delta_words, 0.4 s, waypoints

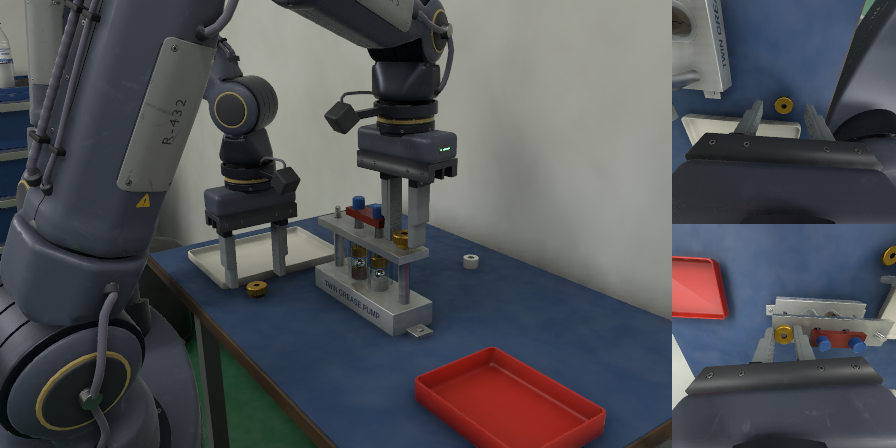R 73 247 676, 0 100 0, -65 0 76, 27. L -118 332 770, -1 100 0, -84 -1 -54, 60. Base. Camera 367, -1 33 94, 100 3 0

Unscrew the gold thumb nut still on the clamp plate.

R right 0 cw 1 open 15 L right 0 tipaway 0 B500500500
